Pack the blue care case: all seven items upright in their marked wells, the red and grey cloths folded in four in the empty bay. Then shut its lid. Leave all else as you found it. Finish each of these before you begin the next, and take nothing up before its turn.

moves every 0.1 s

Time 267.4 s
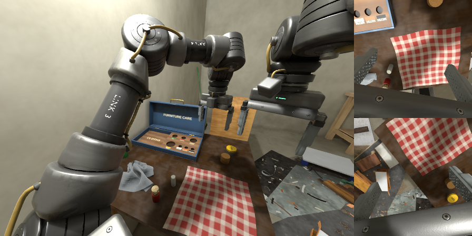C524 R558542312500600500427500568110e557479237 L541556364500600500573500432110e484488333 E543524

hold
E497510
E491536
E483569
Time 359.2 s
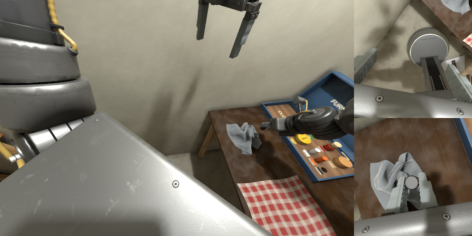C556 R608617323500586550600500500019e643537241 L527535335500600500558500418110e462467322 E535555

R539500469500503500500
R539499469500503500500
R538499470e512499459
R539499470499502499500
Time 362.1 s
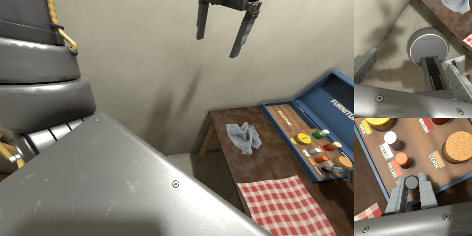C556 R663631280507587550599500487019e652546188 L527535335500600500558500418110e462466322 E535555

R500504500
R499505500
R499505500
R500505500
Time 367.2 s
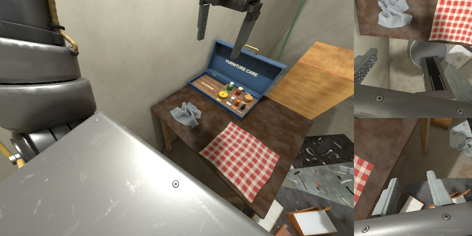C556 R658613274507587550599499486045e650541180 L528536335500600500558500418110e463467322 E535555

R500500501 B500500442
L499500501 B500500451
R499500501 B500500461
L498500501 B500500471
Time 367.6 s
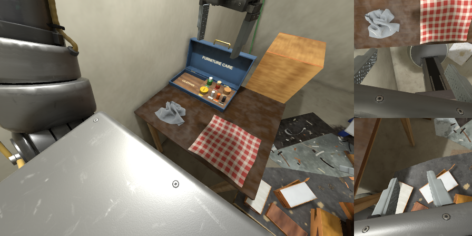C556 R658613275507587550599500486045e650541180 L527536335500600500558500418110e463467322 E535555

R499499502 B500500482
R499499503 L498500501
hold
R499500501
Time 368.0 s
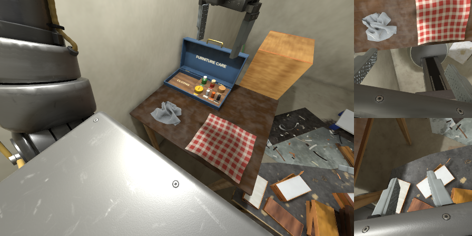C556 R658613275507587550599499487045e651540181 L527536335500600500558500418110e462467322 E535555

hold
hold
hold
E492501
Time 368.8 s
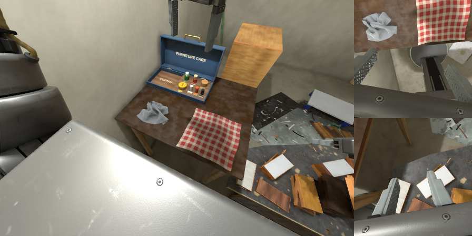C557 R645613308497587550600499508045e659540214 L505535338500600500574500433110e444466312 E523556

E414509
E444506
hold
hold
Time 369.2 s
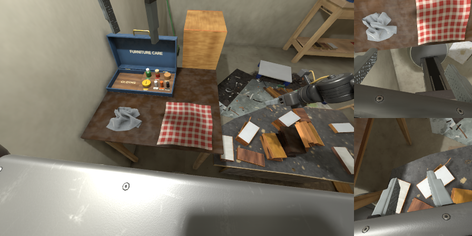C559 R617612347482587547593499537045e657540261 L474535335500600500590500457110e424466292 E506558

hold
hold
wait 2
R497501498500499499500 L500504499500501500500
R493502496499497499500 L500509498500503500495
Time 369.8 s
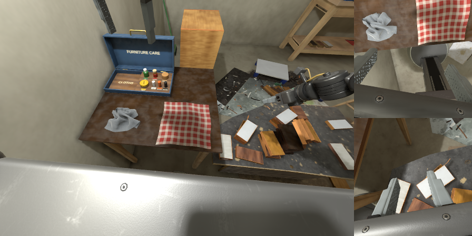C559 R615612348482587546592499538045e657540263 L473535335500600500591500458110e423466291 E505558

R486504492498495498500 L501517495500506500500
R480506489497492497500 L501525494500509500489
R473508485497489495500 L502535491500513500500
R467510482496487495500 L502543490500515500494e489515518
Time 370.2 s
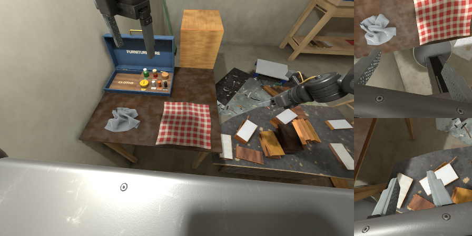C559 R608615344481589542588497548045e656539266 L474545332500600500585501447099e419470296 E505558

R464511480496486494500 L503547489500516500500e491516519
R464511479495486494500 L503547488500517499493e495517521
R464511479495485494500 L503548487500517499500e497518522
R464512479495485494500 L503548488500517500494e502518523
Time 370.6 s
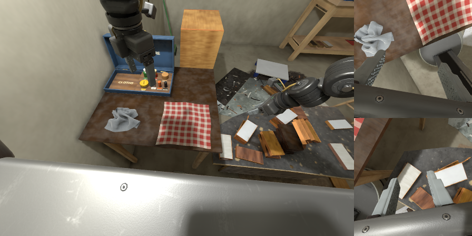C559 R594619336481593533577493564045e652538275 L475564328500600500571500430086e417476304 E505558

R463512479495485494500 L503549488500517500500e506520524
R464512479495486494500 L503548489500517500494e509521524
R465511479495486494500 L503547488499517500500e510522524
R465511479495485494500 L503547488499517500494e513523524
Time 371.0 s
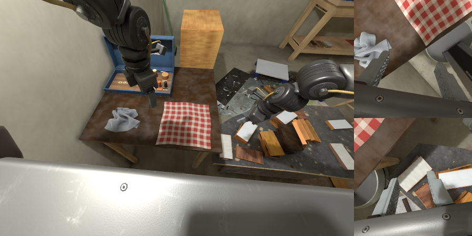C559 R580624328484596523562492578045e644536289 L476583323499600500553500415074e421484314 E505558

R465511479495485494500 L503547488500517500500
R464511479495486494500 L503547488500516499493
R464511479495486494500e459498540 L504548488500517499500
R464511479495485495500e457498537 L503548488500517500494
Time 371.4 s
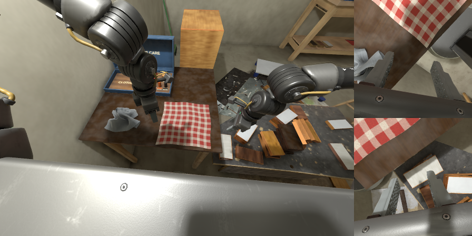C559 R566628320488598514544493589045e629535304 L478602318500600500532500405061e427496324 E505558

R465511479495485494500 L503548488500517500500
R466511479496485494500 L503547488500517500494
R466510479496486494500 L503547489500516500500e522540519
R466510480495486495500 L503546488501516500496e523540517
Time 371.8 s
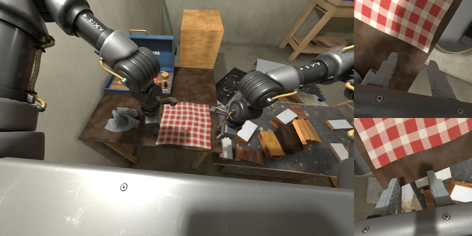C559 R552632311494600506525496597045e609536318 L479621314500600500509500400049e436511332 E505558

R470509483496488495500 L503540490501514500500e518537514
R476508486497491496500 L502531492500511500500e514531509
R484505490498494497500 L501521494500508500500e508521506
R491502494498496498500 L501513496500505500500e506513503
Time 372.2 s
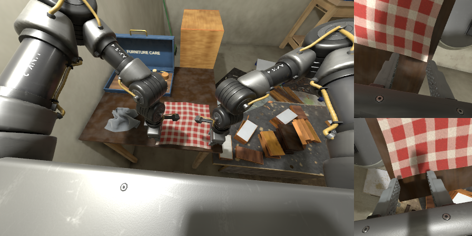C559 R542636306500600501511499599045e593538325 L480634310499600500493500400045e443524337 E505558

R496501497 L501506498e501506502
R499500499500499500500 Le499502501
R500500500
hold
hold
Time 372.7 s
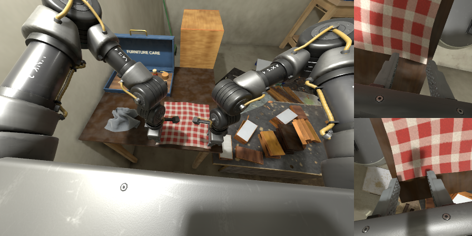C559 R541636305500600500509500600045e590538325 L480636310500600500491500400045e443525337 E505558

hold
hold
R501500499
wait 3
R500502500 L500502500
R500505500 L500504501
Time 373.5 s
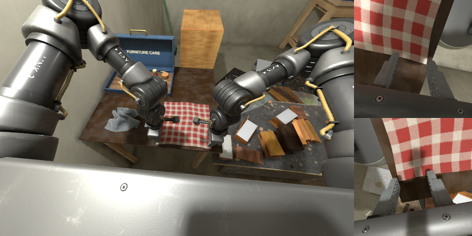C559 R542636305500600500509500600045e591539325 L480636310500600500491500400045e443526337 E505558

R500509500 L500508501
R500512501 L499512502
R500513501 L499514501500500499500
R500513500 L499514501e493519504
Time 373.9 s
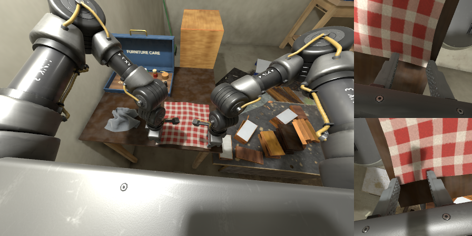C559 R542640305500600500509500600045e591543326 L480640311500600500491500400045e443530338 E505558

R499511500500500501500 L500511501e495517503
R499508500 L500508501e493515503
R500505500 L500505500e495509502
R501503500 L500503500e497507501
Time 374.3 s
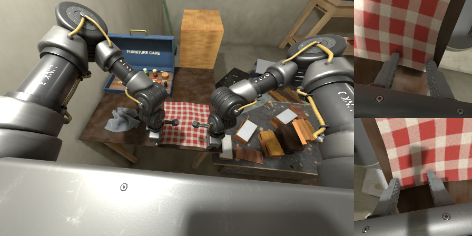C559 R541644305500600500509500600045e591546326 L480644311501600500491500400045e440536339 E505558

R500502500 L500502500e501503500
R500502500 L500502500
hold
hold
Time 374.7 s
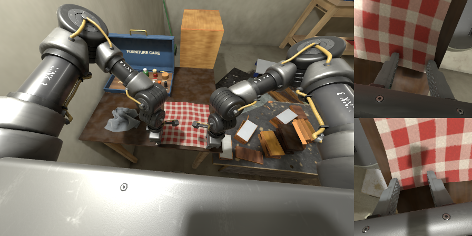C559 R542645305500600500509500600045e591547326 L480644311500600500491500400045e440537339 E505558

R500500500500500500497 L500500500500500500497
R500500500500500500496
R500500500500500500509
hold
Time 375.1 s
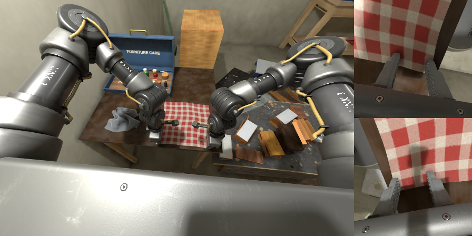C559 R542645305500600500509500600044e591547326 L480644311500600500491500400042e440537339 E505558

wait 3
R500501500 L500501500500500500503
R500502500 L500502500
hold
R500502500 L500502500500500500497
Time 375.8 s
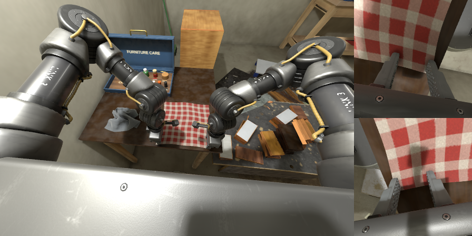C559 R542645305500600500509500600044e592547326 L480645311500600500491500400045e440537339 E505558

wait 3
L500502500
hold
L500502500500500500503
hold
hold
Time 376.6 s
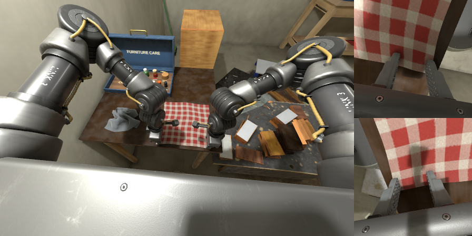C559 R542645305500600500509500600044e592547326 L480645311500600500491500400045e441537339 E505558

R500502500500500500494 L500502500500500500495
R500502501500500500490 L500502501500500500490
R500502502 L500502502
R500502503500500500492 L500502503500500500490
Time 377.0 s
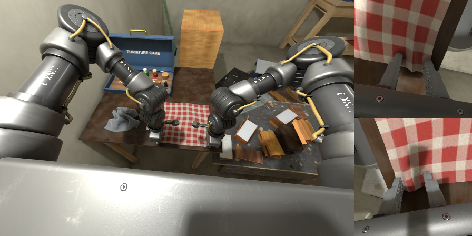C559 R542645306500600500509500600028e592547326 L480645312500600500491500400029e440537339 E505558

R500502504 L500502504
R500502504500500500496 L500502504500500500497
R501502505 L501502504
R501502504500500500495 L501502504500500500495
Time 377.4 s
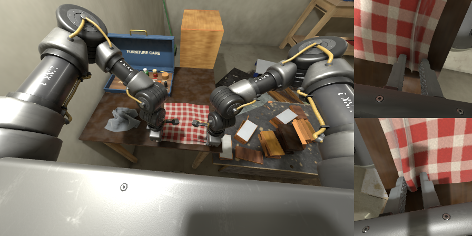C559 R542645307500600500509500600018e592547326 L480645313500600500491500400019e440537340 E505558

R501502504 L500502504
R500502504500500500495 L500502504500500500495
R500502504 L500502504
R501502504500501500493 L500502505500500500493
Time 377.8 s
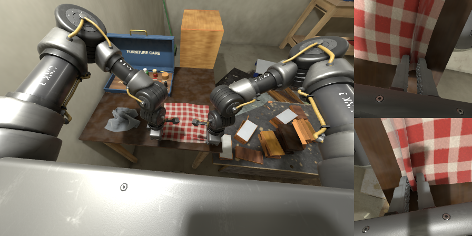C559 R542645308500600500509500600009e592547326 L480645314500600500491500400007e439537340 E505558

R501502506500501500493 L500502506500500500493
R501502507 L500502507
R501502506 L500502506500500500495
R501502504 L500502505
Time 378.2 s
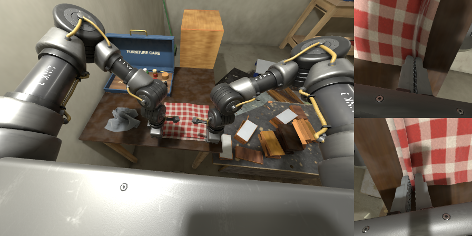C559 R542645310500600500510500600009e593547325 L480645316500600500491500400002e438537339 E505558

hold
hold
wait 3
R501500502 L499500501
R501498503499500500500 L500498502
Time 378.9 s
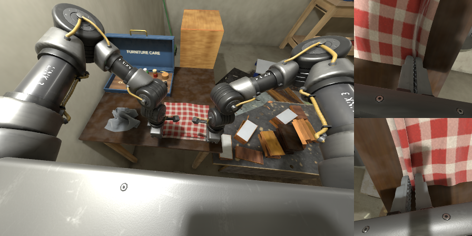C559 R542645310500600500510500600009e594547325 L480644316501600500491500400002e438537339 E505558

R501495504498500500500 L500495504498500500500
R501490504497500500500 L500490505497500501500
R501486506496500500500 L500486506496500501500
R501483509495500500500 L500483508495500501500
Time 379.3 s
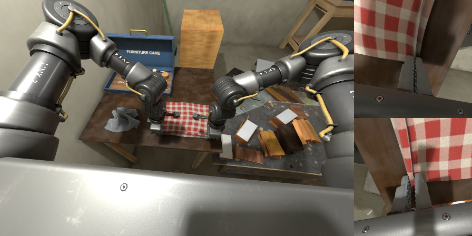C559 R542640312499600495510505599008e595544324 L481640318500600496490496401002e436533339 E505558

R501483511495500500500 L501483511495500501500
R501484513495500500500 L501484513495500501500
R501486513495500501500 L501486513495500501500
R502486514494500501500 L502486514494500500500
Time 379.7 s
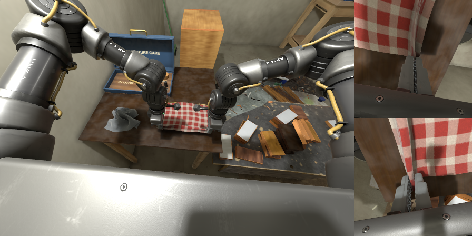C559 R543634317499599488510512599008e598538323 L481634323499599488491488401002e433529338 E505558

R502487515494500500500e501488499 L502487515494500500500
R502489517495500500500e498488499 L502489517494500500500
R502491518495499500500 L502491518495500501500e502493499
R502493518495500501500 L502492518495500501500e504495499
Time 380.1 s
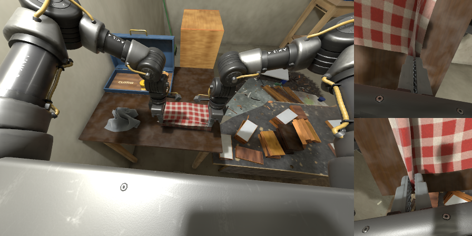C559 R544630324498598480509520598008e598535323 L482630330498598481491481402002e432526337 E505558

R502493519495500501500 L502493518495500501500e508494499
R502496519495500500500 L502496519495500501500e507500500
R502497519495500500500 L502498519495500500500e508503501
R502499520495500500500 L502500519495500500500e511503501
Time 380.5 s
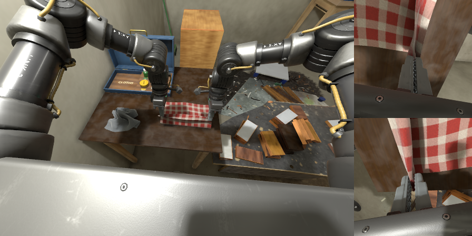C559 R544628332497596473509527596008e595533324 L483628337498596474491473404002e435525337 E505558

R502502519494500500500 L501502520495500501500e514504501
R502504519494500501500 L502503520495500501500
R502505519495500501500 L502505519494500501500
R502507518495500500500 L502507518495500500500e515517503
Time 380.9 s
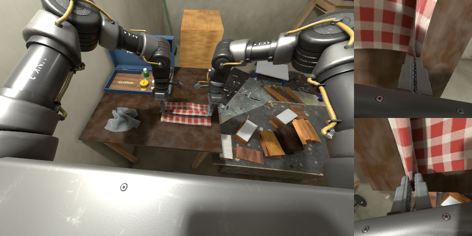C559 R545630339496594466509534594008e589535325 L483629345496594466491466406002e441528338 E505558

R502509517495500500500 L502509516495500500500e515520503
R502511516495500500500 L501511516495500501500e520521502
R501513515495500500500 L501513515494500501500e523522501
R502514514494500500500 L502514514494500501500e526525500
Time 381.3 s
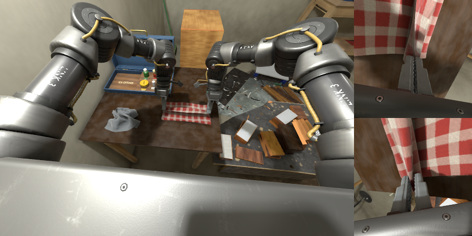C559 R546634346496591459509541591008e580539328 L484634351496591459491459409002e448536338 E505558

R502516512494500501500 L501516512494500501500
R501516511495500501500 L501516510495500501500
R501515508496500500500 L501515508496500501500
R501511506497500500500 L501512506497500500500
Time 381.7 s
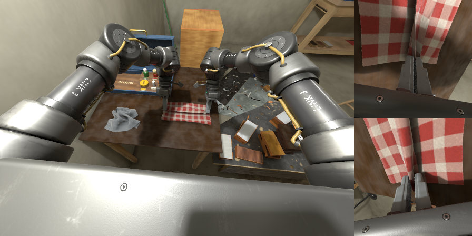C559 R546640350495588452508548587008e568546329 L484640355495588453492452412002e459545337 E505558

R500507503498500500500 L500508504498500500500
R500504502 L500504502498500500500
R500502501499499500500 L500502501
hold
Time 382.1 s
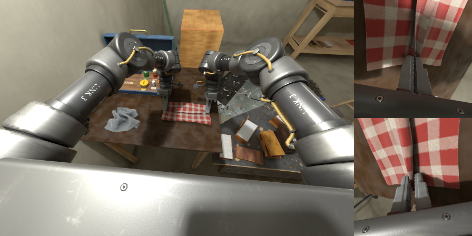C559 R546642351495587451508550586008e563550329 L484642356495587451492450414002e464549336 E505558

hold
hold
R500500500500501500495
hold
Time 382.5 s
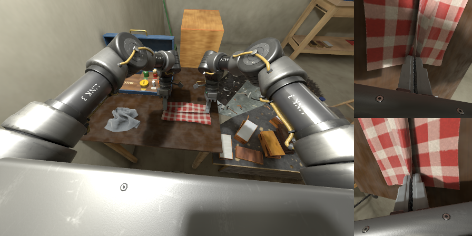C559 R546642351495587450508550586003e563550329 L484642356495587451492450414002e464549336 E505558

hold
R500500500501500499500 L500499500501500500500
R501500501503500499510 L499499501503500500510
R501500502505500499506 L499499503505500500507
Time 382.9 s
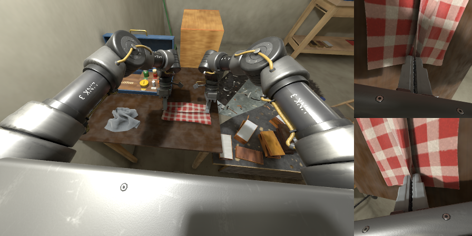C559 R546642351496588452509548587002e564549329 L484642357495588453492453412002e463548336 E505558

R501498504508500499520 L500498504508500499520
R501497505510500499500 L501497505510501499500
R500495507511500499524 L501496506511500499523
R500496507512500499500 L501496507511500499500
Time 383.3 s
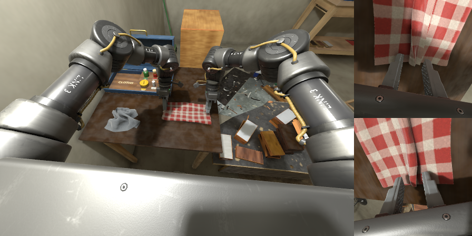C559 R546641353497593464509536593030e573545329 L484641359496594465491465407031e454544338 E505558

R500496508512500499503 L501496509511500499500
R501497510512500499500 L501497510512500499500
R501496512512500499503 L501496511513500498505
R501493511512500499500 L501493511512500498500
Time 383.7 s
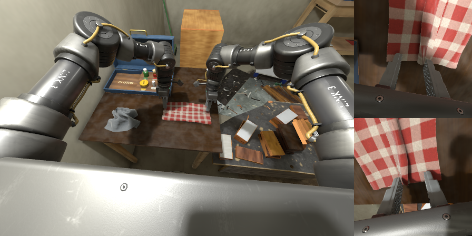C559 R547639357499598480510520598036e580542328 L485639363498598481490481402036e447540339 E505558

R500488509511500499500 L501488509510500499500
R500484506509500500500 L501484506508500499500
R501482504506500500505 L501481504507500499505
R501480503505500500500 L500480503506500499500
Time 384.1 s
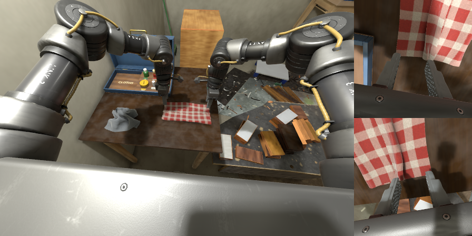C559 R547633360499600492510509599041e586536326 L485633365499600492490492401041e442535339 E505558

R500480502505500499500 L499480502505500500500
R500480502505500499500 L499480502505500500500
R500481502505500500503 L500481502504500500503
R500485502504500500500 L501485502503500500500
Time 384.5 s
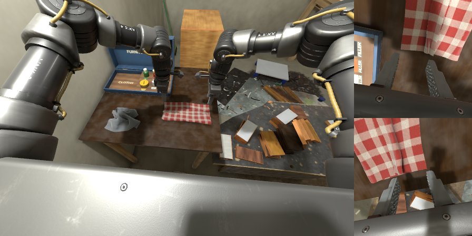C559 R547625361500600499510501599044e589530325 L485625366500600498490498400044e439529338 E505558

R500490501 L501490501502500500500
hold
hold
hold
L500500500
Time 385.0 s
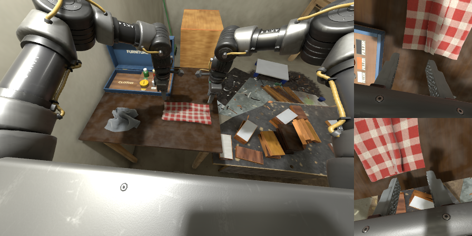C559 R547624361500600499510501600044e589529324 L485624366500600500490500400044e438527337 E505558

hold
R500501498501500500497 L500501498501500500497
R499503496 L500503495
R497507491502500500500 L500507490501500499500
R496511486502500500492 L501512483502500499492
